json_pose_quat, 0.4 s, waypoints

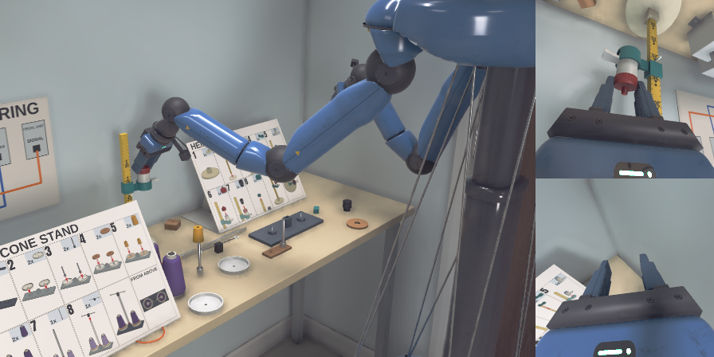R 560 -264 338, 67 -47 -57, -58 -82 0, 52. L 713 474 247, 58 13 -81, -19 98 2, 38. Base. Camera -644 1390 822, 64 -68 -36, -73 -69 1
{"right": {"position": [0.560, -0.264, 0.338], "rotation": [0.139, 0.844, -0.268, 0.443], "gripper": 0.052}, "left": {"position": [0.713, 0.474, 0.247], "rotation": [0.308, -0.088, 0.946, 0.041], "gripper": 0.038}, "base": [0.000, 0.000, 0.000]}

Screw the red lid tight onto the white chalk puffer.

{"right": {"position": [0.559, -0.264, 0.339]}, "left": {"position": [0.712, 0.475, 0.247], "rotation": [0.305, -0.147, 0.939, 0.060], "gripper": 0.053}}
